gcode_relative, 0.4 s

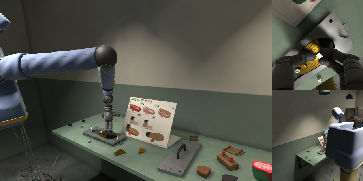R 636 -313 42, -10 -3 -99, -59 -80 8, 8, tips 0 -15 158, 15 16 161, -15 13 160. Base. Camera -33 -1477 620, 62 76 -20, 76 -64 -8

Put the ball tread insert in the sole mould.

G91 G1 X0.8 Y0.4 Z-3.9 A0.4 B-0.5 C0.0 S0.0
